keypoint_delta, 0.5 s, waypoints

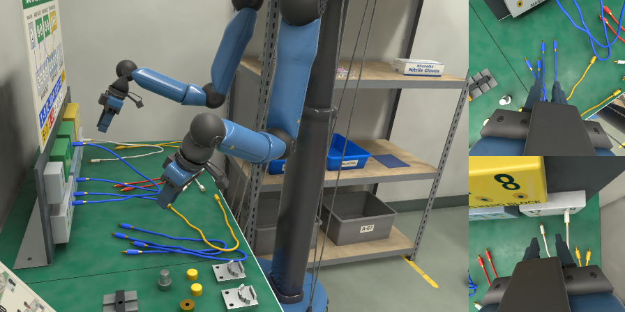R -445 482 1322, -39 91 -16, -39 0 92, 34. L -128 468 808, -41 89 20, 43 0 90, 24. Base. Camera 613, 3 39 92, 100 -7 0

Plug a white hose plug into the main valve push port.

R496569477504500495499500493 L500500500 B500500500
